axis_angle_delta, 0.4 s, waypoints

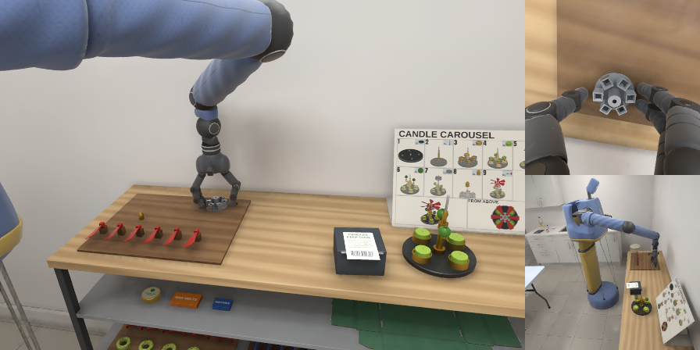R 841 -24 33, 1 0 -100, -41 91 0, 82, tips 0 -53 177, 15 51 178, -15 51 178. Base. Camera -92 -703 638, 80 43 -41, 45 -89 -5

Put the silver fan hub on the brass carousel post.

position: -0.1 -0.1 0.0; gripper: 7.3; thumb: 0.0 0.5 0.0; index: 0.0 -0.5 0.0; middle: 0.0 -0.5 0.0
base: 0.0 0.0 0.0
